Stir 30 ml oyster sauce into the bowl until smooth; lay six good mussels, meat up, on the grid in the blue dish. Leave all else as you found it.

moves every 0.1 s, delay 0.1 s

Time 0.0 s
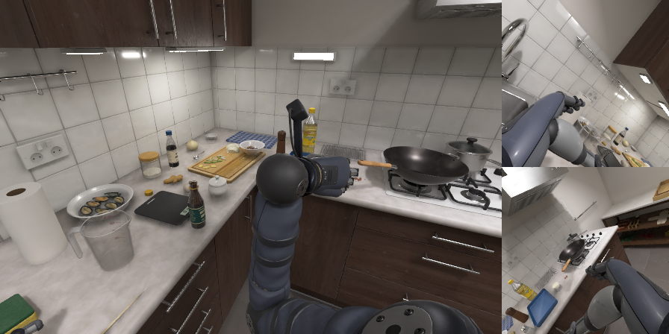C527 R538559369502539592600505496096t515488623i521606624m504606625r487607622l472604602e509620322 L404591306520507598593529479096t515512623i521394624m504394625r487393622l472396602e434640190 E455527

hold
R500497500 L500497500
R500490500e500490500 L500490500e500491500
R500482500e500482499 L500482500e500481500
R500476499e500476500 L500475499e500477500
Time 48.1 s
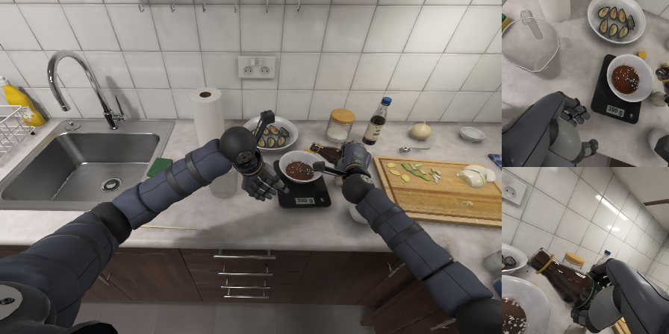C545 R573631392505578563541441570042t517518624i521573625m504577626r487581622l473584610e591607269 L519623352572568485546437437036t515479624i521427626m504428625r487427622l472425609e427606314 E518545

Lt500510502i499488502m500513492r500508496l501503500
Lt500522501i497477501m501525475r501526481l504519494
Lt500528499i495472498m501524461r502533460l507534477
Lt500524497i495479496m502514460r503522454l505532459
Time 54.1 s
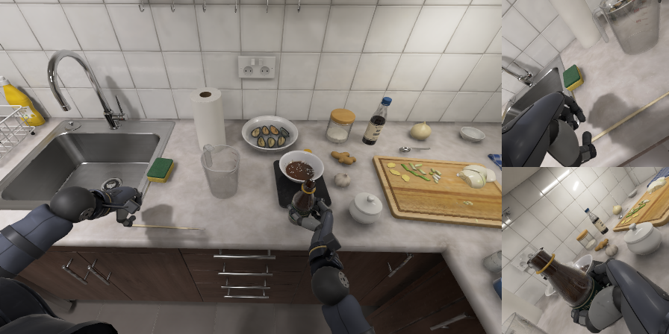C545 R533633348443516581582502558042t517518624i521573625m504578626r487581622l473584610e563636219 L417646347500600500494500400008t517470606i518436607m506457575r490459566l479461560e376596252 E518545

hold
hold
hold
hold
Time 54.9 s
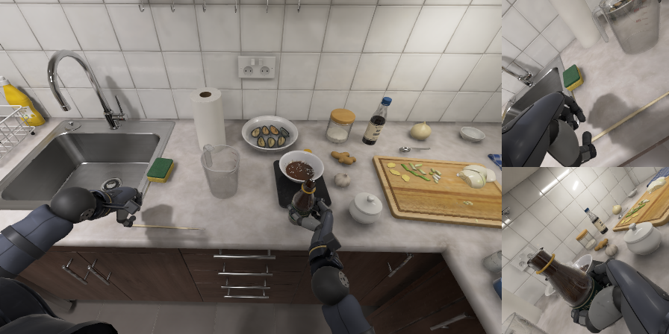C545 R533634348443517580582503557042t517518624i521573625m504578626r487581622l473584610e564636220 L417648347500600500494500400008t517470606i518436607m506457575r490459566l479461560e377597252 E518545

R499506502493500499500 L500525498
R500508502494501500500 L500521499
R499509501495500500500 L500516499
R499510500496500500500 L500509499
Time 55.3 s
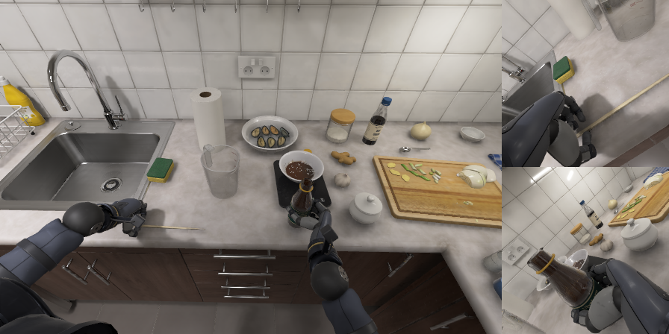C545 R533637349444525579582508556042t517518624i521573625m504578626r487581622l473584610e567636223 L417659346500600500493500400008t517470606i518436607m506457575r490459566l479461560e379601250 E518545

R500508500
Li500500501
R500501499
hold
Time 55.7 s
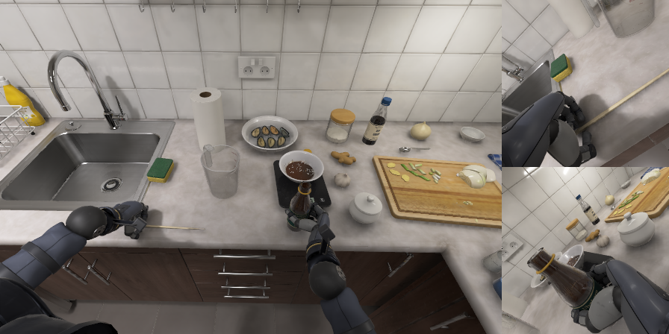C545 R533641350444528578582510556042t517518624i521573625m504578626r487581622l473584610e566636224 L417661346500600500493500400008t517470606i518436607m506457575r490459566l479461560e380602250 E518545

hold
Lt500499500
R500499500 Lt500495501i500504501
Lt500495500
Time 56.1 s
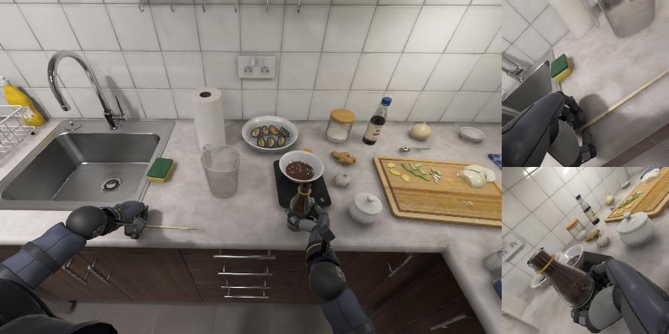C545 R533641349444528578582510556042t517518624i521573625m504578626r487581622l473584610e566636223 L417661346500600500493500400008t517470606i518437607m506457574r490459566l479461560e380602250 E518545

Li500505500
Li500505500
Lt500499500
Lt500499500i500504500
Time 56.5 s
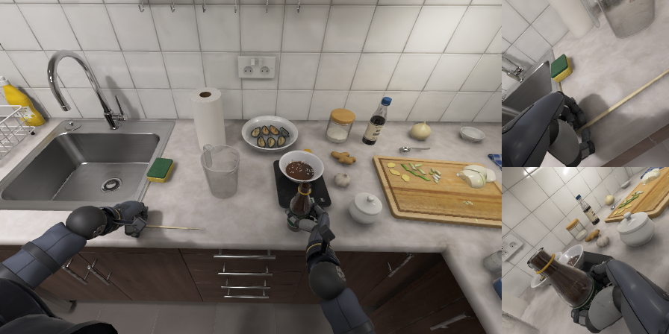C545 R533641349444528578582510556042t517518624i521573625m504578626r487581622l473584610e566636223 L417661346500600500493500400001t517465606i518440607m506457574r490459566l479461560e380602250 E518545

Lt500498500i500504500
Lt500497500i500504500
Lt500497500i500504500
Lt500500499i500501500r500500499
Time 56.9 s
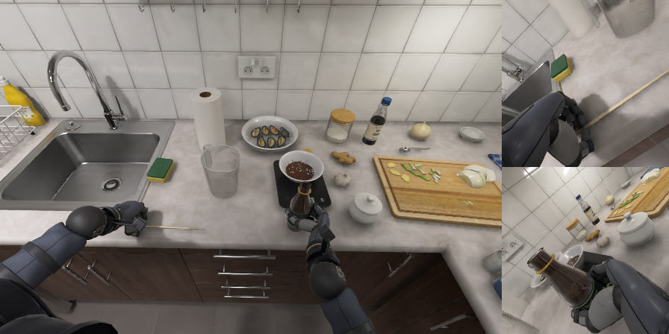C545 R533641349444528578582510556042t517518624i521573625m504578626r487581622l473584610e566636223 L417661346500600500493500400000t517463606i519445607m506457574r490459566l479461560e380602250 E518545

Lt501498498i501503498m500500497r500500497l500500497
Ll501500497
L500501499t501496499i501504499m500500497r500500497
Lt500497499m500500497r500500497l501499498
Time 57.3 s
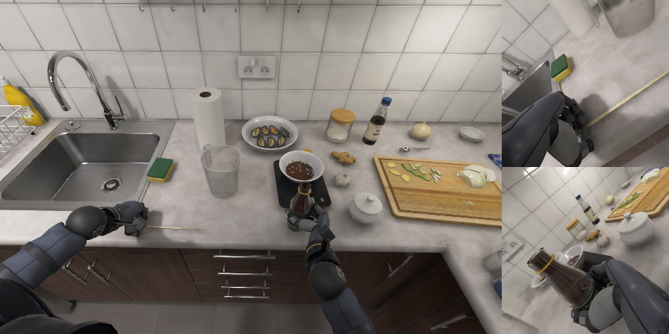C545 R533641349444528578582510556042t517518624i521573625m504578626r487581622l473584610e566636223 L417661346500600500493500400000t518463606i519445607m506457572r490460564l479461558e380602250 E518545

Li500503499m500500497l500500498
Lm500500497r500500497l500500498
Lm500500497r500500497l500500498
hold
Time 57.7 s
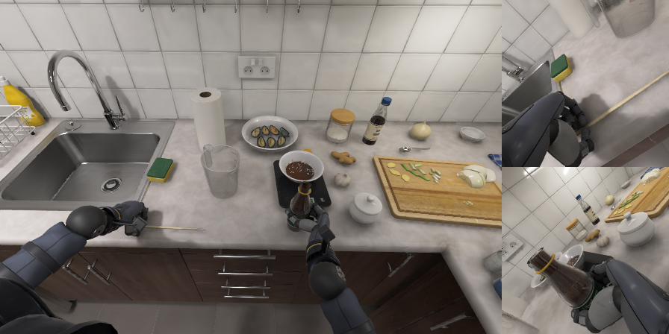C545 R533641349444528578582510556042t517518624i521573625m504578626r487581622l473584610e566636223 L417661346500600500493500400000t518463606i519446607m506457569r490460561l479460555e380602250 E518545

Lm500500497r500499498l500499498
hold
hold
Rt503542485i499474493m500484496 Lm500499499r500499499l500499499
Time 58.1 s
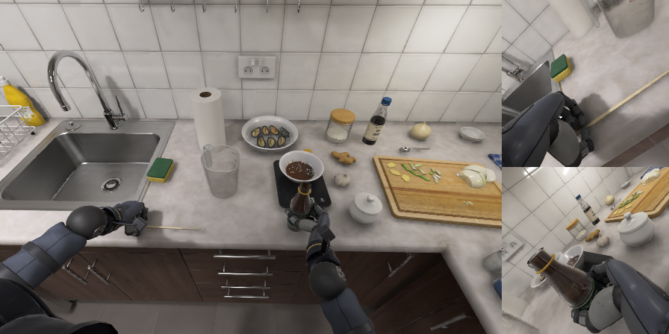C545 R533641349444528578582510556042t517518624i521573625m504578626r487581622l473584610e566636223 L417661346500600500493500400000t518463606i519446607m506457565r490459559l478459553e380602250 E518545

Rt501521496i500487498m500492499r500497500 L500497499
Rt500499500i500499500m501500500r500501500 L500492499
Rt500498500i500501500m501501500r500502500l500502500 L500485499
Rt500498500i500502500m500503500r500503500l500503500 L500481499
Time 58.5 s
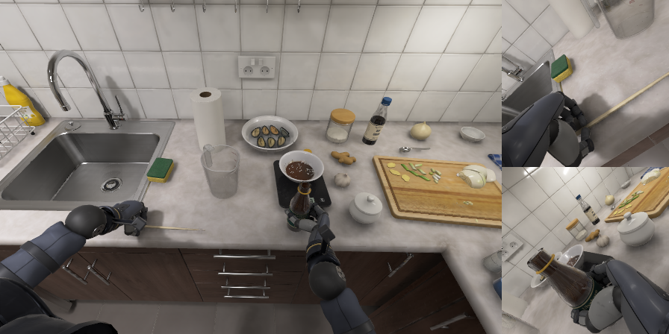C545 R533641349444528578582510556044t517517624i521574626m504578626r487582622l473584610e566636223 L417659346500600500493500400000t517463606i519446607m506456564r490458558l478459552e380601250 E518545

Rt501498500i500504500m500504500r500504500 L501473500
Rt500492500i500509500m500508500r500508500l500505499 L503466501501501500500
Rt500484500i500517500m500515500r500515500l500512495 L511462504502504502500
Rt499486500i500516499m500513499l500513495 L520461508504508503500
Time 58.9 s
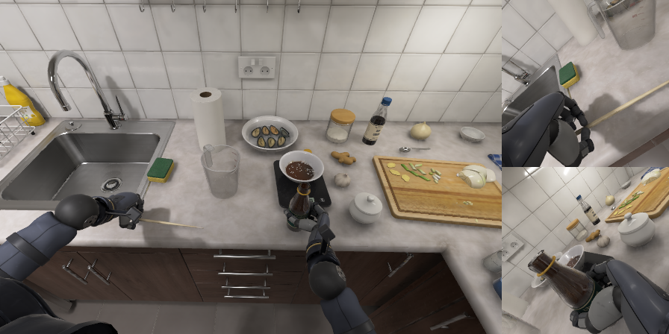C545 R533641350444528578582510556053t517513624i521579626m504583626r487587622l473588610e566636224 L418648346500600501493501400000t517463606i519446607m506456564r490458558l478458552e377597251 E518545

Ri500510499m500507499r501506500 L529460512506511504500
R501500499r501499500l500501500 L536461514508513505500
R504495495r500496500l500497502 L539462514509514505500e495482535
R508490490l500496502 L539463515509514505500
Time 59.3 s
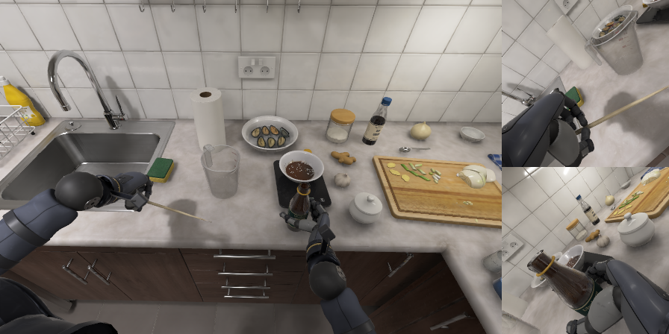C545 R533641349444528578582510556081t516499624i521594625m504595625r488598622l473600605e567636223 L429632351495599510478508403000t517463606i519446607m506456564r490458558l478458552e375592260 E518545

R513488483t500501500e519497487 L540463515509514505500
R517488478e523496482 L541465515509515505500
R520488474500500499500e525494478 L540468516509515505500e512500537
R521488473499499498500 L539471517509514505500e523522533
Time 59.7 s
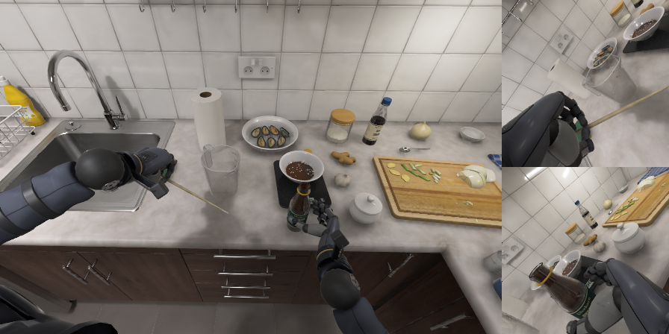C545 R538636343444528578582510556080t515499624i521594625m504595625r487595622l473596607e574635218 L446616358490597524457518412000t517463606i519446607m506456564r490458558l478458552e374583278 E518545

R517483480497498493500 L541473518509515504500e529527534
R510476490495496488500 L543473519510516505500
R506473499493495485500 L543476520510516505500
R506475503491495484500 L543478521510516505500
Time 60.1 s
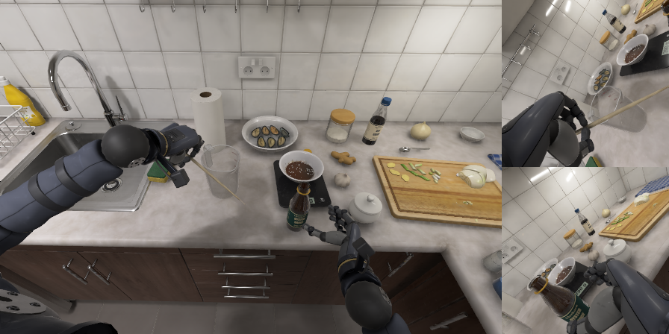C545 R545629334445537575581505558080t515499624i521594625m504595625r487595622l473596607e586631215 L463604366490592539437524426000t517463606i519446607m506456564r490458558l478458552e385591293 E518545

R511478505489495485500 L543481521510516506500
R517480505487496486500 L543482521510515506500
R523482504486497487500 L543484521510515505500
R527485505485497488500e526475530 L542486521510516505500
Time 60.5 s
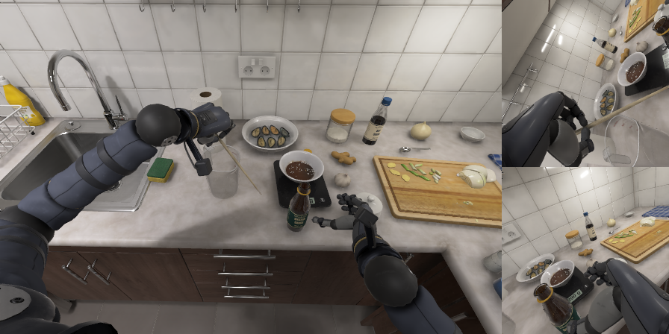C545 R550620335451559564577497563080t515499624i521594625m504595625r487595622l473596607e597624228 L481596375492584554420527446000t517463606i519446607m506456564r490458558l478458552e400595307 E518545

R531487505485497489500e525473528 L542488521510516505500
R533488505484498489500e522474525 L542489521510516505500
R536487503485498489500e520474522 L542491521510516506500
R539485502487498487500e521472517 L541492521510516506500
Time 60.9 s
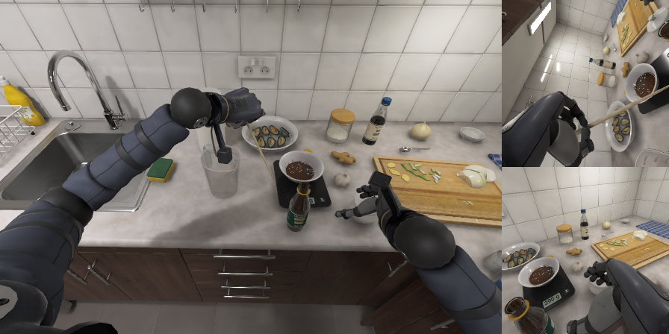C545 R562616336460579546575498567080t515499624i521594625m504595625r487595622l473596607e607614239 L500590385500575566408526470000t517463606i519446607m506456564r490458558l478458552e413594317 E518545

R540484499489497485500 L541495520510516505500
R541481496492495483500 L541497520510516505500
R540480494495494482500 L541500520510516505500
R539480492498494482500 L541501520510516505500
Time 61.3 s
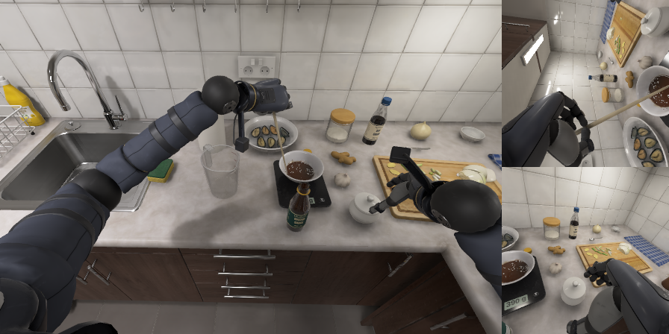C545 R580609335477592531570494571080t515499624i521594625m504595625r487595622l473596607e616602244 L518587394510565575402519496000t517463606i519446607m506456564r490458558l478458552e425590324 E518545

R537481491500493482500 L541504520510516506500
R535481490501493483500 L541507520510515506500
R533480490502493483500 L541512520509515505500
R532481489503493483500 L539516520509515505500
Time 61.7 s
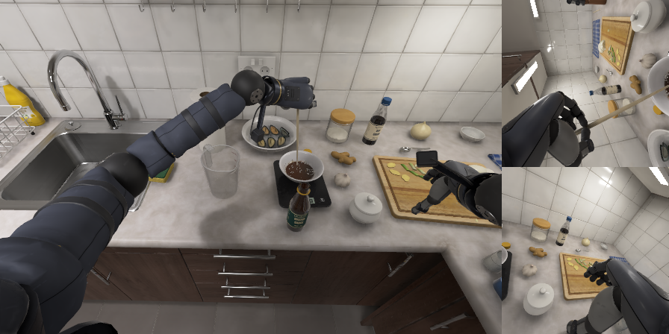C545 R597601332499596528559478577080t515499624i521594625m504595625r487595622l473596607e625593237 L536588403522555580403509521000t517463606i519446607m506456564r490458558l478458552e439585330 E518545

R526484490503493486500e515479472 L529520515507512504500
R520488492502495490500 L517523509504507502500
R511493495501497494500 L507518504502503501500
hold
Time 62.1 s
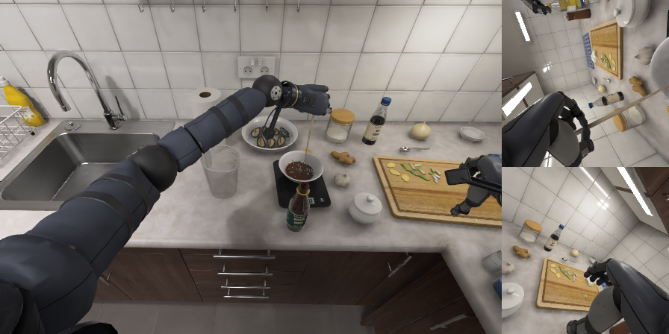C545 R609594328516593532546464581080t515499624i521594625m504595625r487595622l473596607e630585227 L549596409533549581407500538000t517463606i519446607m506456564r490458558l478458552e452583331 E518545

L499502500
hold
hold
hold
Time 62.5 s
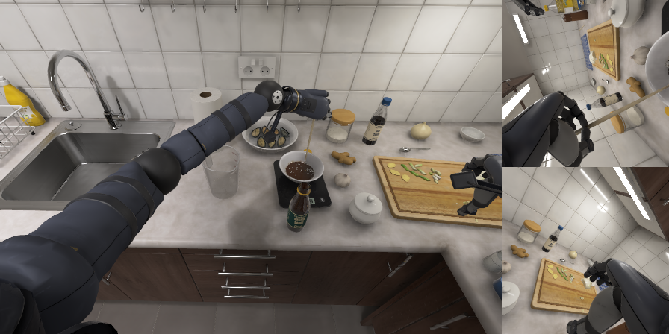C545 R610594327518593533544463582080t515499624i521594625m504595625r487595622l473596607e631584226 L550598409533549581408500538000t517463606i519446607m506456564r490458558l478458552e454583330 E518545

R501500500
hold
hold
R500501500
